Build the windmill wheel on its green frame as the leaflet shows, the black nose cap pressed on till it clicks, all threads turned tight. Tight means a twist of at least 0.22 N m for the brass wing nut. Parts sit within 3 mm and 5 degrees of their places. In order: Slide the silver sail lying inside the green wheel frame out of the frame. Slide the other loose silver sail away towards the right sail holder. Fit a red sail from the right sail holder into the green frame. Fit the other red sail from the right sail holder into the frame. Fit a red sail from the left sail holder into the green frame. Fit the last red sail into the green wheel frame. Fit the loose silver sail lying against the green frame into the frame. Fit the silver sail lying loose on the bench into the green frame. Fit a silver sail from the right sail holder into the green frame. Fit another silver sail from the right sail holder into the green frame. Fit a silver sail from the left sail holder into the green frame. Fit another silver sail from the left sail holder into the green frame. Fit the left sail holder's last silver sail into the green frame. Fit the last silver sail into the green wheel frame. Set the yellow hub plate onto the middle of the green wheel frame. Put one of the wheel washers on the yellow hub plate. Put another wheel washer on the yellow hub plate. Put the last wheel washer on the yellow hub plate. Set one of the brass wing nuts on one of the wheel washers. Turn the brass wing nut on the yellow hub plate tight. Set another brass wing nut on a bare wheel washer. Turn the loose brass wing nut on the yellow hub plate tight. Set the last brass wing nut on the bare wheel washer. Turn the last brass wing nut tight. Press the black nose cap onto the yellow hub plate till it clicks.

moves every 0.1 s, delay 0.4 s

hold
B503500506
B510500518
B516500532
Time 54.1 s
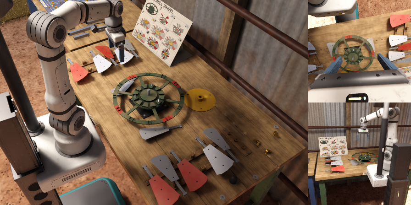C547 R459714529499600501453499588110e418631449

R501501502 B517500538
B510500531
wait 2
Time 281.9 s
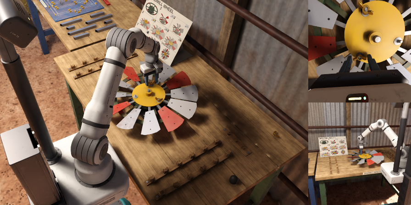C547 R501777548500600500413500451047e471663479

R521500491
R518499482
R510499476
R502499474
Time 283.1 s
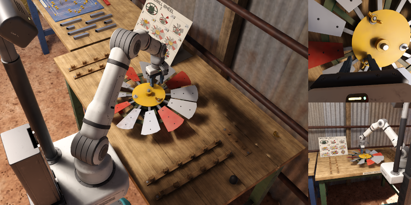C547 R507777546500600501413500452047e474663478

hold
R499500511
R499499520
R503499524
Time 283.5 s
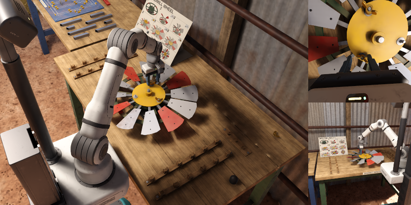C547 R503777548499600501413500451047e472663479

R511500518
R518500507
R522500498
R521499488
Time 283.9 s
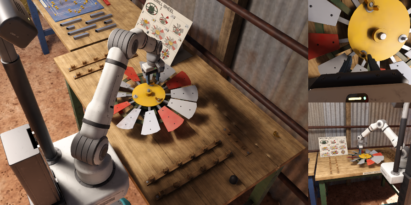C547 R503777552499600501413500451048e472666481

R516499480
R508499475
R498500476
R488499483
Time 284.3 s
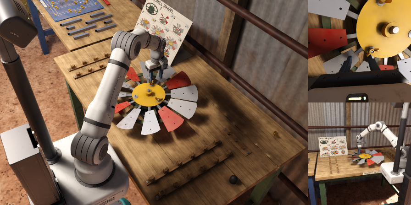C547 R508777556499600501413500451048e475669483

R481500491
R478500501
R479500511
R484499521
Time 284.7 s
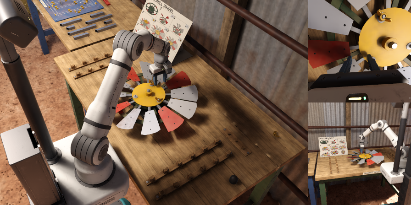C547 R512777547499600501413500452047e477665479

R492500525
R502500523
R512500518
R519499508
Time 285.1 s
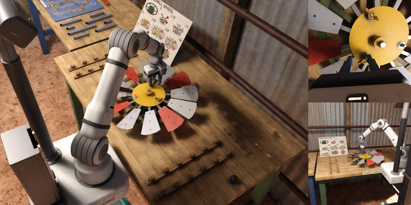C547 R505777547500600501413500451047e473663479

R522499499
R520500487
R516500480
R507500476
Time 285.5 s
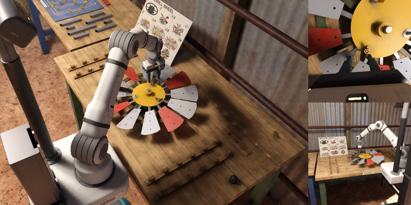C547 R504777555499600500413499451048e473668483

R499499476
R488499482
R482500490
R478500501
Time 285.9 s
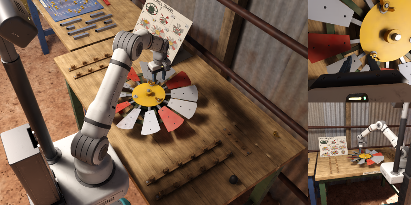C547 R512777552499600501412500452047e477668481

R478500511
R484499521
R491500525
R502500524
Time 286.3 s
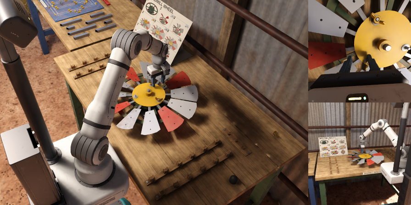C547 R509777545500600502412500452047e475663478

R511500518
R519499508
R522500498
R521500487
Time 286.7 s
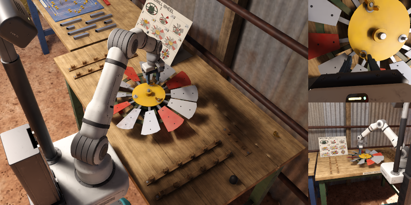C547 R503777552500600501413500451048e472665481

R516500479
R508499476
R499499476
R488499483
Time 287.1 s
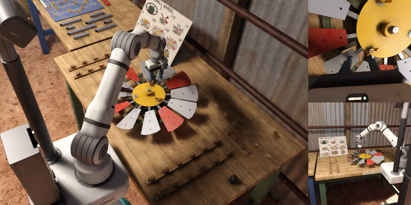C547 R508777556499600501413500451048e475669483

R481500491
R478500501
R479500509
R486500510
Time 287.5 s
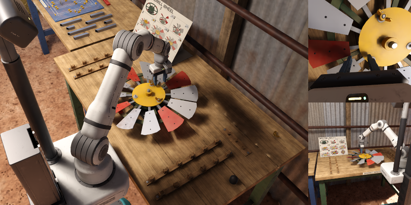C547 R512777547499600501413500452047e477665479

hold
hold
hold
R496500498500501500472
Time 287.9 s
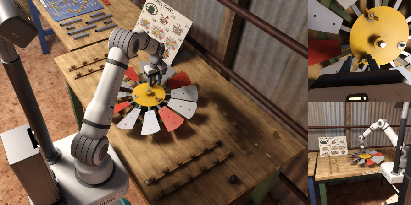C547 R505777547500600501413500451047e473663478

R493501496
R494502497
R497502499
R500502500
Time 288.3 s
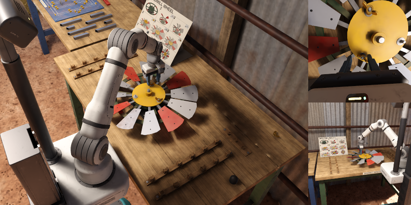C547 R503777548499600501413500451047e472663479

hold
hold
hold
R500500500500510500497
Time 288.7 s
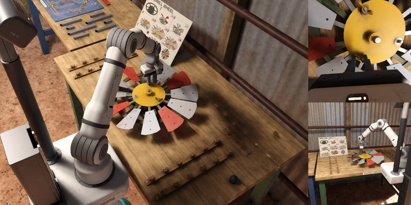C547 R501778547499600501412500452020e471663479

R500500500500521500500
R500500500500536500500
R500500500500547500497
R500500500500554500500
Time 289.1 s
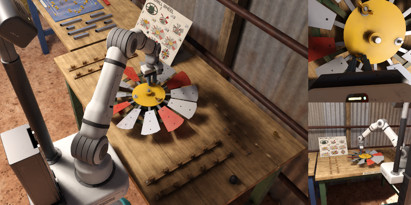C547 R501778547499600501412500453020e472663479

R500500500500556500497
R500500500500556500500
R500500500500556500497
R500500500500556501500
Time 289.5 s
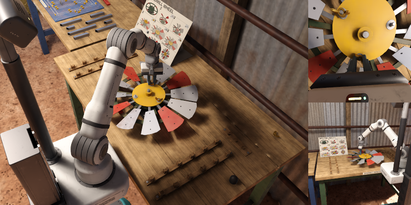C547 R501778547500600501400499503017e472663479

R500500500500556501500
R500500500500555500500
R500500500500555500500
R500499500500556500500
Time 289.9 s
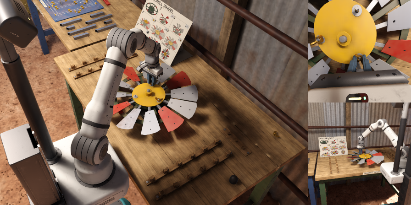C547 R501778547500600501431499572017e471663479

R500499500500554500500
R500499500500544500500
R500499500500533500500
R500500500500520500506
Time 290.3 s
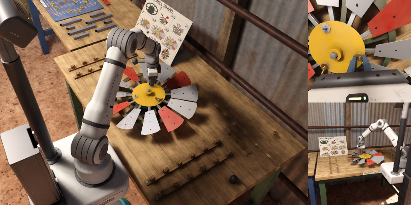C547 R501778547499600501499499600017e472663479

R500500500500509500506
hold
R500500500500502500506
hold
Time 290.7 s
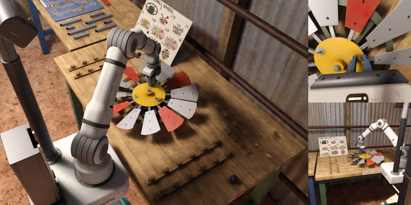C547 R501778547499600500551500586019e472663479

hold
hold
R500500500500502500511
hold
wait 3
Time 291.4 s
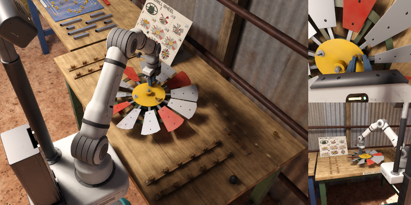C547 R501778547499600500553500585020e472663479

hold
R500494499500500500522
R502489499500499500500
R509483496501494499500
R519482492502486498500
R534485484503474495500
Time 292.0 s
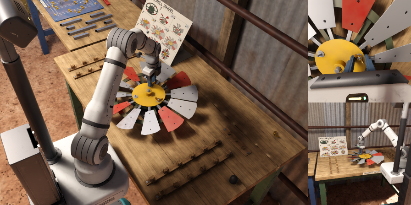C547 R501778547499600500554500584030e472663479

R548491478503464493500
R559498473502457491500
R564503472501453489500
R566505471500450487500
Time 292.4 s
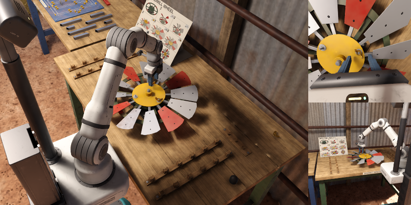C547 R505773546501600502547498588053e472660476

R566506470498450486500
R567506469495451485500
R566507470494452484500
R566506471492452483500
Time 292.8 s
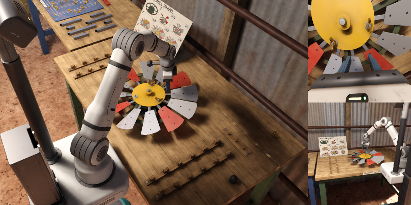C547 R526771536510599508493492599052e479657468

R566506470490452482500
R566507470488453481500
R566507470486454481500
R565507470484455480500
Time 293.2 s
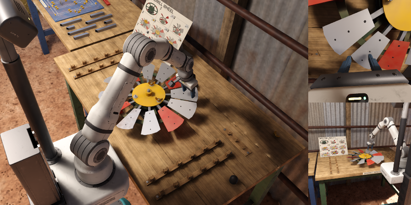C547 R553774523522597514432505573052e490658462

R565507470482456480500
R565507470480457480500
R565507470478457480500
R565507470476458480500
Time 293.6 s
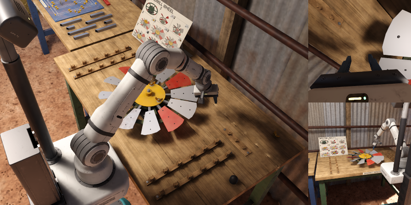C547 R579776510535592518407532515052e501663457

R564508470474460480500
R564508470472461480500
R563509471471462481500
R562510472471465482500
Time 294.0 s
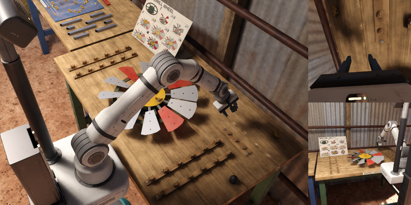C547 R605779498548586519428550451052e513671451

R559512475472469484500
R552514482477475487500
R542515489484482490500
R528514495491490494500
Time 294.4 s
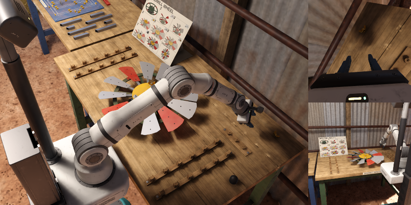C547 R630783485559579516480535408052e524683446

R515510500
R506505502
hold
hold
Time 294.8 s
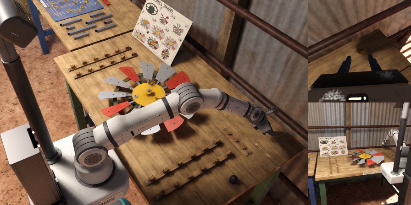C547 R650788476567573515518503402052e533700442

hold
hold
R502502501
R505505501500501500500
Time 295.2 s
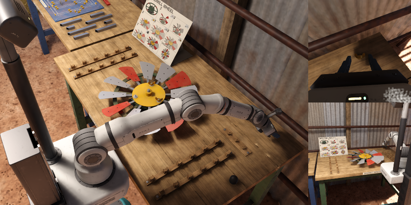C547 R654791476568572515521500402052e535706442

R509510501
R512512502500501500500
R512511502
R510509502
R506506501
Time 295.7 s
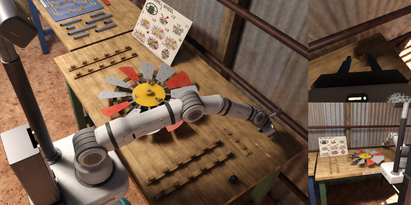C547 R655792477568572514520500402052e535708443

R503504500
R501501500
hold
hold
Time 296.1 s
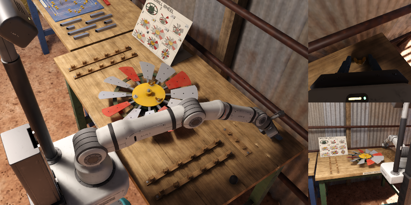C547 R660797477568572514520500402052e537718443

R500500500500500500460
R500500500500500500460
R500500500500500500460
hold
R500500500500500500460
R500500500500500500490
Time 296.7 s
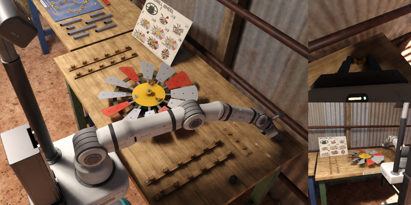C547 R660797477568572514520500402052e538721443

R500500500500500500490
R500500500500500500490
hold
hold
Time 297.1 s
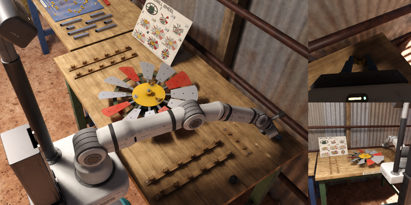C547 R660797477568572514520500402039e538721443

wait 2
R499497500
R497493500500501500500
R492487501500503502500
R484485504501505504500
R472484509501510508500
R459487515501515512500
R448491520500522514500
R440497523500528514500
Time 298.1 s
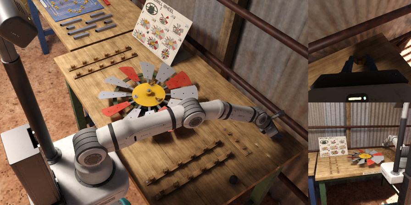C547 R659795477568572513518500402039e537717443

R437501525497532511500
R436502525495534506500
R436503525493535500500
R438502524492534494500
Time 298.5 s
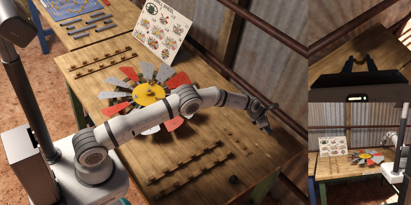C547 R645790483559581502499504400039e532704449

R444505522492531490500
R452508519492527488500
R464511514494521489500
R475512509496514492500
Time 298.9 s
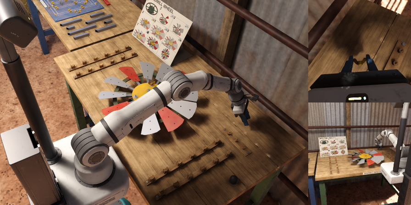C547 R620791493546585475455497411039e522699463

R487511504498507495500
R496509502
R499506500
R500503500
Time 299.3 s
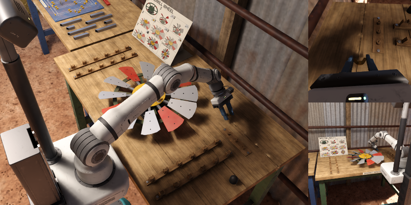C547 R601793501543575450425498433039e514705477

hold
R500500500
hold
hold
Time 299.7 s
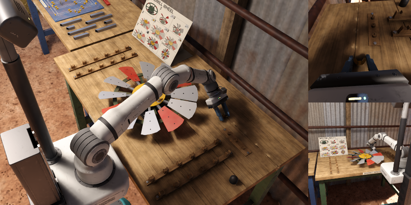C547 R597797503543572445421500438039e513709479

R500500500500500500513
hold
hold
hold
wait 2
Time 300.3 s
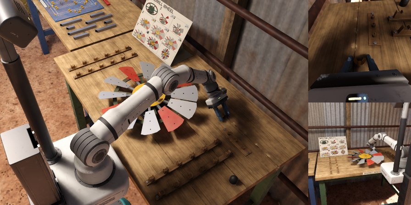C547 R597797503543572445421500438046e513709479

hold
hold
hold
hold
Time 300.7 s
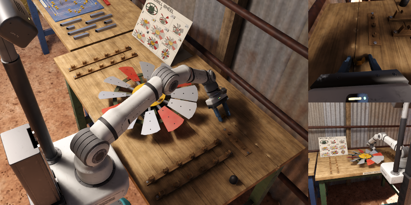C547 R597797503543572445421500438051e513709479

hold
R500500500504501505500
R499500500509501510500
R499500500516502519500
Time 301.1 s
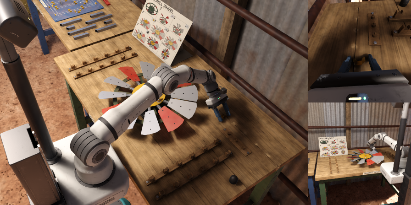C547 R597797503543572445421500438051e513709479

R499500501522503526500
R499499502526504531500
R499498503527504530500
R499498503522503524500
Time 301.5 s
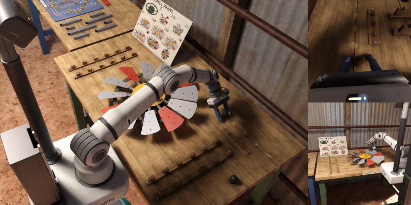C547 R597798503536580451421498439052e514708478

R499498502515501516500
R499499501508500508500
hold
hold
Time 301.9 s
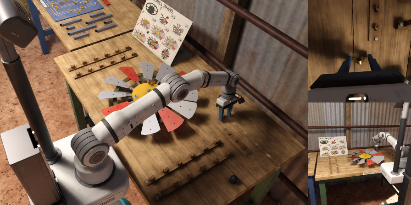C547 R597797504499598482421488440052e523708467

R500499500
hold
R500500500
R500502500
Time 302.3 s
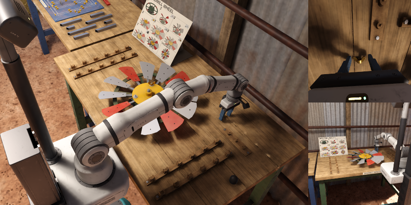C547 R597797504489599493422487439052e527712463

R500504500499500500500
R500504499
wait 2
R500501500500500501460
R500501500500500501460
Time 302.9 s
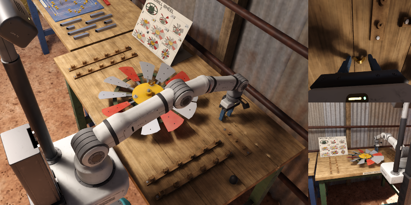C547 R597797504489599492422486439052e527713463

R500501500500500500460
hold
R499501499500500500460
R499500499500500500490
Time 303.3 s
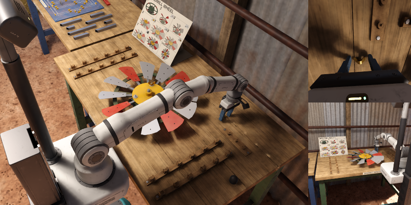C547 R597798504489599492422486439052e527713463

R499500499499500500490
R500500500499500500490
R500500500
hold
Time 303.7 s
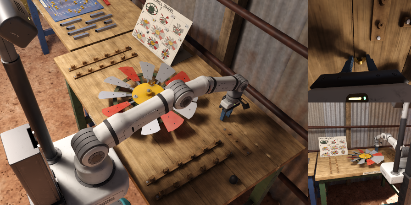C547 R597798504489599492422486439039e527713463

hold
hold
hold
R500497500
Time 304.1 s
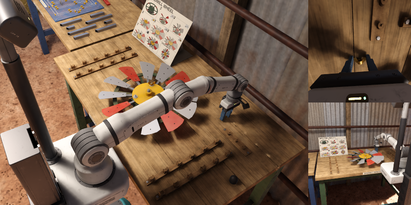C547 R597798504489599491422486439039e527714463

R500493500
R499487498498502497500
R497484496494504492500
R494484491487508485500
R491488486480513480500
R488493481473517475500
